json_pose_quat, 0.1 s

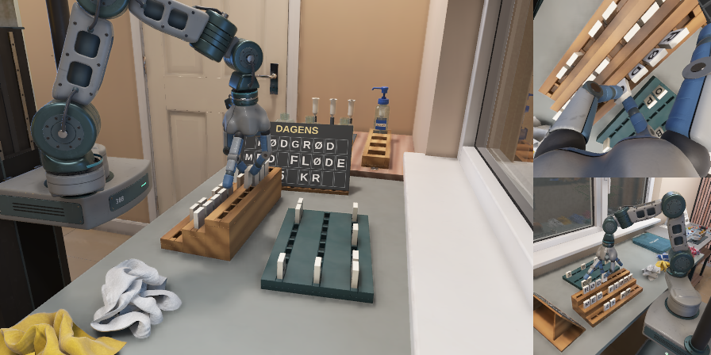R 467 84 148, 1 11 -99, 100 -9 0, 6, tips 0 -12 157, 126 0 136, 0 13 158, -126 0 136. Base. Camera 718 -806 449, -21 92 -33, 97 23 1
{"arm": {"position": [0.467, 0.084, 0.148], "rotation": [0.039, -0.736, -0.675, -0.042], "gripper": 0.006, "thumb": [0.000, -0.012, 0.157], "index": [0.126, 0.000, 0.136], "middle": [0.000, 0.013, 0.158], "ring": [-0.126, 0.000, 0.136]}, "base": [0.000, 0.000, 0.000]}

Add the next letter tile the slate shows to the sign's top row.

{"arm": {"position": [0.467, 0.084, 0.147], "rotation": [0.034, -0.737, -0.673, -0.052], "gripper": 0.000, "thumb": [0.000, -0.005, 0.153], "middle": [0.000, 0.003, 0.154]}}
